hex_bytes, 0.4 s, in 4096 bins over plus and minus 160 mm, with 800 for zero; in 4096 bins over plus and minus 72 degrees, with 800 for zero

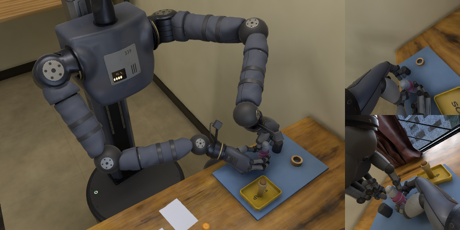R 264 860 719, 87 30 39, 40 0 -92, 26, tips 16 25 124, 25 65 125, 7 66 125, -10 43 56, -22 41 51. L 266 811 722, 1 100 1, -77 1 -63, 36, tips 15 -21 124, 24 -72 126, 6 -72 125, -10 -40 66, -21 -39 60. Base. Camera 914, -4 67 74, 100 5 0

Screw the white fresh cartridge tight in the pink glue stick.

800800800800800800E1E8008008008008008008008008008008008008008008008018037F97FC8037FCB1E8007CE8007F38418008008347FF800800800800800800800800800
